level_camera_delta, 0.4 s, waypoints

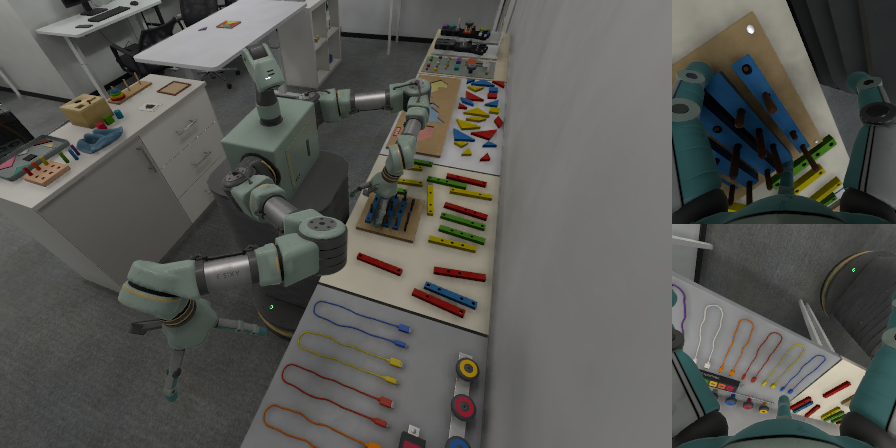R -297 641 241, 0 100 0, 36 0 93, 142, tips 0 -108 127, 96 55 129, -96 55 129. L 89 799 784, -31 94 11, -88 -33 33, 142, tips 0 81 146, 80 -39 142, -81 -40 141. Base. Camera 838, -4 75 66, 100 5 0

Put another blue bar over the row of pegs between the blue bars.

R500500500t500499499i500500500m500500500 L497500501500500500500t500520489i509487491m492489491 B500500500
